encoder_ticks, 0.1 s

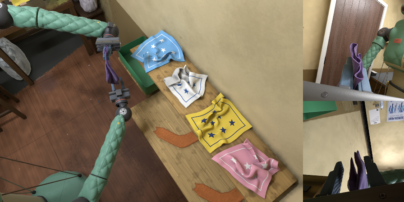R joints 25 5 -41 77 -66 32 -92, 801 240 1004, 33 94 8, -94 33 0, 40. L joints 75 47 -93 79 7 92 -106, 779 209 1276, -51 -82 26, -85 53 0, 4. Torso joints 930. Base. Camera 624 -424 2079, 23 37 -90, 83 -55 -2
2332,2100,1578,2924,1292,2412,1000,40,2899,2579,988,2946,2125,3098,839,4,930,0,0,2048

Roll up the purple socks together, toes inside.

2332,2101,1577,2923,1292,2411,1001,30,2899,2578,988,2945,2125,3099,839,4,930,0,0,2048
